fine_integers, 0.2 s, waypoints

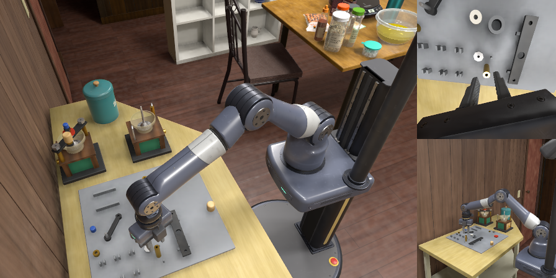R 647 172 91, 0 1 -100, -89 -45 -1, 30. Base. Camera 645 656 977, -22 -67 -71, -95 33 -1
64659,17237,9116,-26682,16417,11,3015,0,0,0

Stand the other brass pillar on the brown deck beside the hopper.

64620,17167,7105,-26683,16420,11,3015,-2,36,0
